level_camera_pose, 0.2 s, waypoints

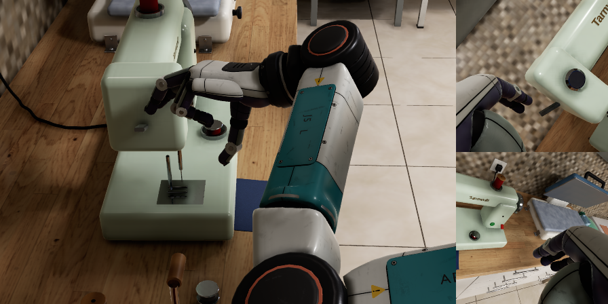R 256 243 855, 0 100 0, -65 0 76, 93, tips 15 -10 122, 21 103 119, 4 105 123, -13 105 119, -28 101 98. L -63 475 741, -51 86 1, 79 47 -39, 93, tips 15 9 122, 24 -103 119, 6 -104 123, -9 -31 78, -18 -32 70. Camera 704, -2 57 82, 100 3 0
R564561464500600500435500576093t500500500i500500500m500500500r500500500l500500500 L484619435449586501579547461093t500500500i500500500m500500500r500500500l500500500

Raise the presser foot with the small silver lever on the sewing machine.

L478622436448586501579548461093t500501500m500499500l501500500
